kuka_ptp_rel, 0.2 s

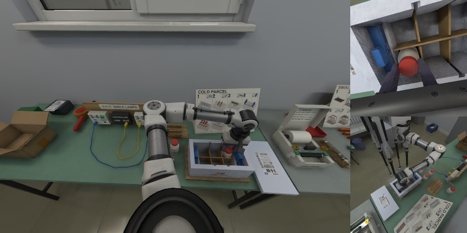R joints -17 90 92 117 -89 -88 -97, 566 -293 107, 0 -1 -100, 7 100 -1, 39. Torso joints 663. Base. Camera 252 -2 659, 72 -2 -70, -3 -100 0

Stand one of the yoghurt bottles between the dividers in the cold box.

PTP_REL {A1 -0.02, A2 -0.04, A3 0.03, A4 0.00, A5 0.05, A6 0.01, A7 0.02}
GRIP(54.4)
